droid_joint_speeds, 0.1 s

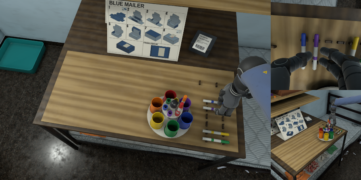R joints 93 33 -117 61 -68 14 -66, 958 -403 850, 1 1 -100, -99 -11 -1, 17, tips 0 -21 177, 15 20 179, -15 19 179. Torso joints 738. Base. Camera 491 -112 1797, 43 13 -90, 26 -97 -1

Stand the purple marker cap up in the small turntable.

[-0.05, -0.06, -0.02, -0.11, -0.01, 0.05, -0.05, 0.88, 0.000, 0.000, 0.000, 0.000, 0.000, 0.000, 0.000, 0.000, 0.000, -0.001, 0.000, 0.000, 0.00]
